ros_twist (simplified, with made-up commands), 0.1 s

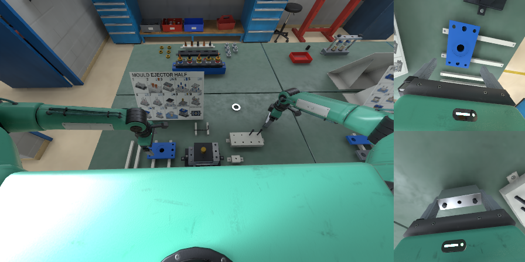R 585 -484 42, 0 0 -100, -84 54 0, 96. L 398 212 135, 0 0 -100, -100 1 0, 110. Base. Head -2 61. Camera 123 -4 750, 48 -1 -88, -3 -100 0

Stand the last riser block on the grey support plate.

right_twist: {linear: {x: -0.016, y: 0.036, z: 0.225}, angular: {x: 0.00, y: 0.00, z: 0.00}}
right_gripper: {position: 0.086}
left_twist: {linear: {x: 0.000, y: 0.000, z: 0.000}, angular: {x: 0.00, y: 0.00, z: 0.00}}
left_gripper: {position: 0.110}
cmd_vel: {linear: {x: 0.000, y: 0.000}, angular: {z: 0.00}}
head: {pan: 0.00, tilt: 0.00}
